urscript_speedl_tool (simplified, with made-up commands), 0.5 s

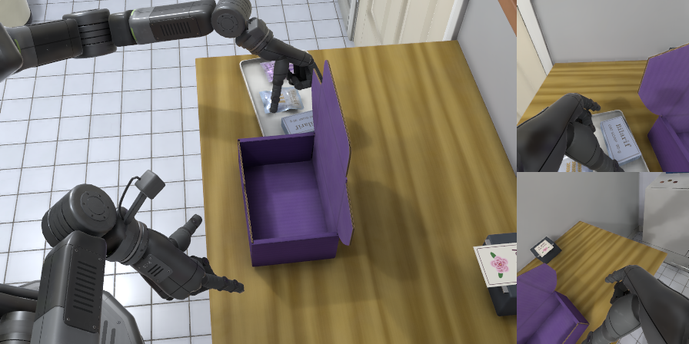R -61 815 460, 48 65 58, 54 31 -79, 72, tips 15 -12 123, 16 105 124, 6 43 75, -10 40 66, -21 39 60. L 87 951 896, 18 81 -56, -95 0 -31, 72, tips 15 12 123, 16 -105 124, 6 -43 75, -10 -40 66, -21 -39 60. Base. Camera 1013, 0 80 60, 100 0 0

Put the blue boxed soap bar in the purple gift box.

right: speedl(in_tool([0.000, 0.000, 0.000, 0.00, 0.00, 0.00]), a=5)
right: rq_move(65)
right: set_thumb([0.000, 0.000, 0.000])
right: set_index([0.000, 0.000, 0.000])
right: set_middle([0.000, 0.000, 0.000])
right: set_ring([0.000, 0.000, 0.000])
right: set_little([0.000, 0.000, 0.000])
left: speedl(in_tool([-0.002, -0.002, 0.087, 0.00, 0.00, 0.00]), a=5)
left: rq_move(65)
left: set_thumb([0.000, 0.000, 0.000])
left: set_index([0.000, 0.000, 0.000])
left: set_middle([0.000, 0.000, 0.000])
left: set_ring([0.000, 0.000, 0.000])
left: set_little([0.000, 0.000, 0.000])
set_base([0.000, 0.000, 0.000])
